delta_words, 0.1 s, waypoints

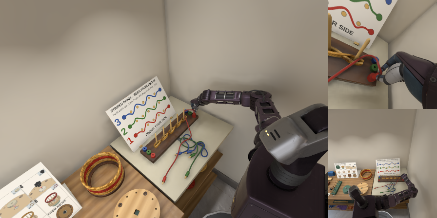R 136 824 851, 0 100 0, -48 0 88, 0, tips 12 30 105, 13 49 105, 5 37 63, -8 34 55, -18 33 50. Base. Camera 908, -5 68 73, 100 8 0

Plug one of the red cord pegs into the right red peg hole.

R down 9 tipaway 0 close 1t501507498i502489497m499500499r500500499l500500499 B500500500
